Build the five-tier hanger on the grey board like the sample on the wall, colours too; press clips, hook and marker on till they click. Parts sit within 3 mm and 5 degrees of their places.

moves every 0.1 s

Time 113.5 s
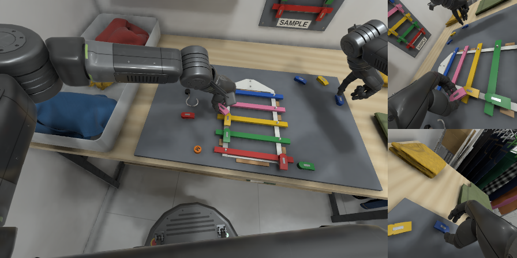C559 R638618353500600500597500474031t515524625i524570626m506570626r490540566l479539559e620558281 L522616338499600499419499442015t515467624i524437625m506438626r490458556l478458551e428550304 E495554

L512499513500533499500
L512499513500533500500
L512499513501533499500
L512500512501533499500
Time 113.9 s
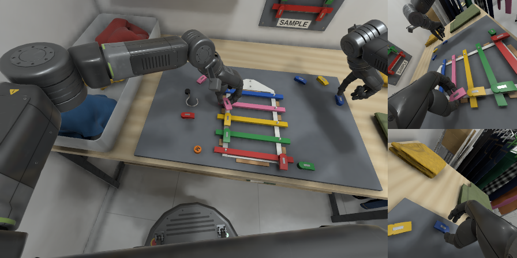C559 R638618353500600500597500474031t515524625i524570626m506570626r490540566l479539559e620558281 L528616344500600499401499483015t515468624i524437625m506438626r489457556l478458551e434557305 E495554

L511500512501532499500
L509502508500525499500
L505504504501516500500
L501507501501508500500
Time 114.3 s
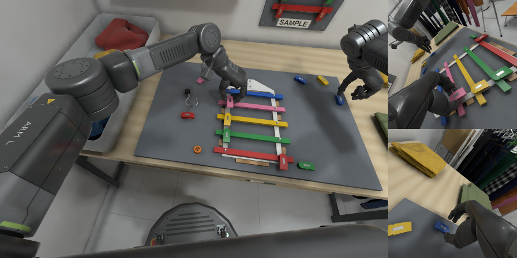C559 R638618353500600500597500474031t515524625i524570626m506570626r490540566l479539559e620558281 L531617347500600499401500512015t515468624i524437625m506438626r489457556l478458551e447564304 E495554

L499506501t501485496i499507498m500507497
L499504500t501488496i499506498m501506497
hold
L499500499
